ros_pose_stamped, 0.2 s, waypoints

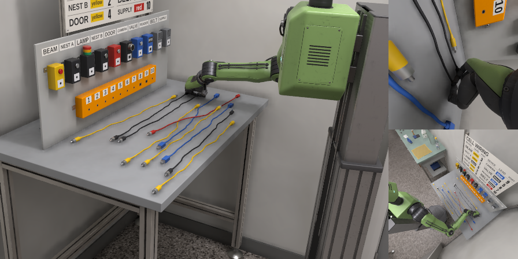R 421 -620 1, -24 -62 -75, 94 -35 -1, 2, tips 17 35 106, 18 60 107, 6 44 65, -10 42 57. Base. Camera 225 1297 676, 10 -91 -40, -99 -13 6
pose: {position: {x: 0.4213, y: -0.6196, z: 0.0007}, orientation: {x: 0.766, y: 0.536, z: -0.295, w: 0.198}}
gripper: {position: 0.0018}
thumb: {thumb_x: 0.0169, thumb_y: 0.0350, thumb_z: 0.1059}
index: {index_x: 0.0182, index_y: 0.0597, index_z: 0.1069}
middle: {middle_x: 0.0062, middle_y: 0.0437, middle_z: 0.0650}
ring: {ring_x: -0.0100, ring_y: 0.0417, ring_z: 0.0570}
base: {forward: 0.0000, left: 0.0000, turn_left: 0.000}

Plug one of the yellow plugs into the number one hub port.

pose: {position: {x: 0.4192, y: -0.6223, z: 0.0086}, orientation: {x: 0.766, y: 0.533, z: -0.296, w: 0.206}}
gripper: {position: 0.0006}
thumb: {thumb_x: 0.0192, thumb_y: 0.0518, thumb_z: 0.0956}
index: {index_x: 0.0217, index_y: 0.0428, index_z: 0.0975}
middle: {middle_x: 0.0062, middle_y: 0.0447, middle_z: 0.0630}
ring: {ring_x: -0.0100, ring_y: 0.0427, ring_z: 0.0560}
